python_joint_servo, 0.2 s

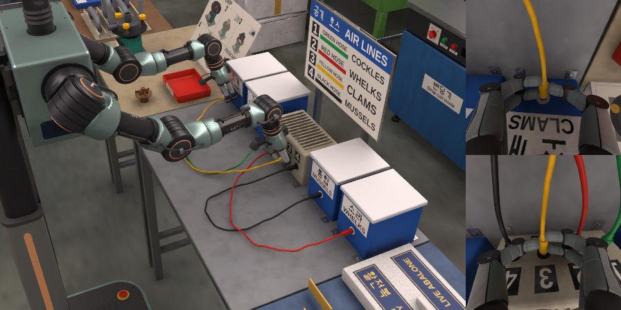R joints 42 -13 48 -8 -74 -83, 684 -102 51, 28 6 -96, -3 100 5, 7, tips 0 -13 130, 12 9 130, -12 12 131. L joints 41 9 52 12 -77 -98, 683 307 51, 28 -6 -96, 4 100 -6, 7, tips 0 13 130, 12 -9 130, -12 -12 132. Torso joints 821. Base. Camera -55 -1334 1202, 33 71 -62, 91 -42 0
right.servo_j([0.740, -0.221, 0.840, -0.147, -1.298, -1.444])
right.gripper.move(0.007)
right.move_thumb(0.000, -0.013, 0.130)
right.move_index(0.012, 0.009, 0.130)
right.move_middle(-0.012, 0.012, 0.131)
left.servo_j([0.710, 0.156, 0.909, 0.211, -1.344, -1.705])
left.gripper.move(0.007)
left.move_thumb(0.000, 0.013, 0.130)
left.move_index(0.012, -0.009, 0.130)
left.move_middle(-0.012, -0.012, 0.132)
torso.move(0.821)
base.move(0.000, 0.000, 0.000)

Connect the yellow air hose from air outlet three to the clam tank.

right.servo_j([0.799, -0.212, 0.737, -0.134, -1.251, -1.436])
right.gripper.move(0.000)
right.move_thumb(0.000, 0.002, 0.119)
right.move_index(0.012, -0.002, 0.123)
right.move_middle(-0.012, -0.003, 0.123)
left.servo_j([0.763, 0.148, 0.821, 0.197, -1.307, -1.723])
left.gripper.move(0.000)
left.move_thumb(0.000, -0.002, 0.119)
left.move_index(0.012, 0.002, 0.124)
left.move_middle(-0.012, 0.003, 0.123)
